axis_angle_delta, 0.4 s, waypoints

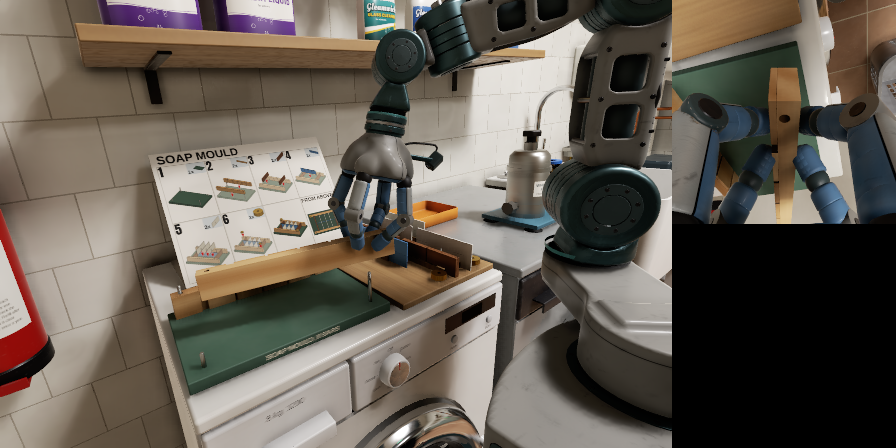R 400 119 135, 7 23 -97, -42 89 18, 26, tips 0 -22 156, 23 0 156, 0 23 156, -23 0 156. Base. Camera 7 466 327, 76 -57 -30, -61 -79 -7

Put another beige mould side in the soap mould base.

position: -0.1 2.4 -1.2; rotation: 0.20 -0.11 0.97 13.8; gripper: 1.2; thumb: 0.0 2.3 -1.3; index: -3.7 0.0 -2.4; middle: 0.0 -3.6 -2.4; ring: 3.5 0.0 -2.3
base: 0.0 0.0 0.0
